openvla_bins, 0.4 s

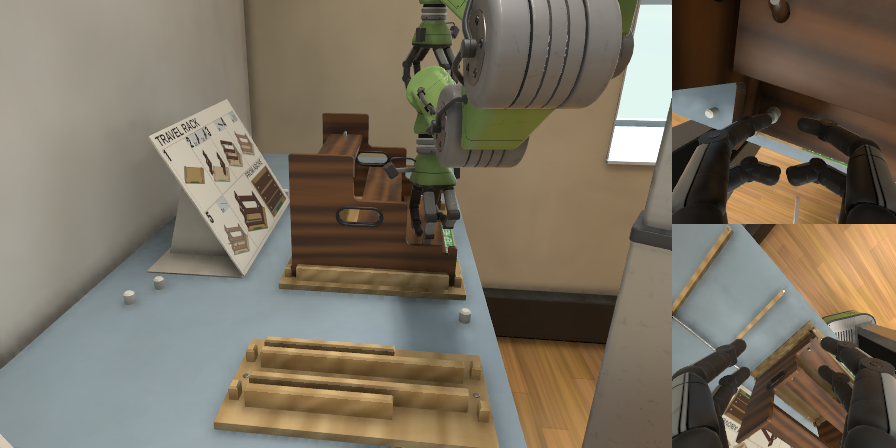R 229 -340 1258, 0 93 38, 65 29 -70, 82, tips 18 -49 146, 18 49 147, -18 49 147, -18 -49 147. L 176 21 939, 3 98 20, -14 -19 97, 26, tips 18 21 137, 18 -21 146, -18 -11 109, -18 11 108. Base. Camera 458, 0 -93 -38

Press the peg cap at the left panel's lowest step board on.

128 128 128 128 128 128 167 128 128 128 128 128 128 128 128 128 128 128 128 128 136 131 128 128 128 53 128 128 128 128 129 129 128 128 128 128 128 128 128 128 128
